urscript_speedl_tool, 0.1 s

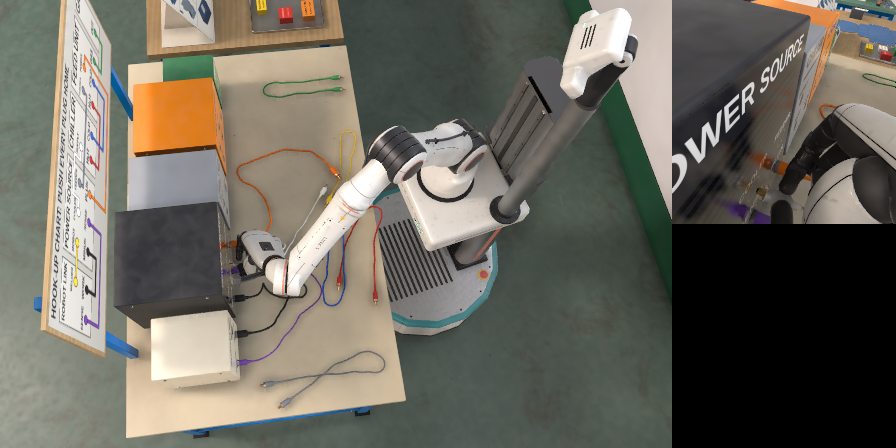R -236 1577 515, -43 90 -8, -18 0 98, 0, tips 25 51 155, 26 80 157, 9 64 89, -14 61 79, -31 60 72. Base. Camera 1683, 2 93 38, 100 -3 0

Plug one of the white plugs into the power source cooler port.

speedl(in_tool([0.008, -0.004, -0.003, 0.01, 0.08, -0.04]), a=5)
rq_move(255)
set_thumb([0.000, 0.000, 0.000])
set_index([0.000, 0.000, 0.000])
set_middle([0.000, 0.000, 0.000])
set_ring([0.000, 0.000, 0.000])
set_little([0.000, 0.000, 0.000])
set_base([0.000, 0.000, 0.00])
